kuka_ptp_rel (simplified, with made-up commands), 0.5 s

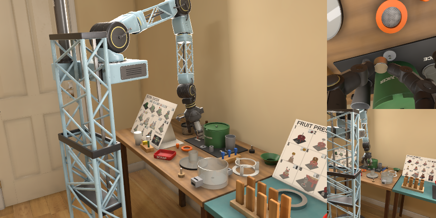R joints -7 69 -10 121 -7 -23 -47, 575 -55 106, 23 -10 -97, 52 85 4, 20, tips 0 -24 175, 30 98 175, 0 20 177, -30 96 176. Torso joints 847. Camera -668 -1169 707, 64 73 -25, 74 -67 -5

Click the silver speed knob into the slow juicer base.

PTP_REL {A1 1.23, A2 5.43, A3 0.75, A4 -7.80, A5 -3.83, A6 1.69, A7 -1.00}
GRIP(5.7)
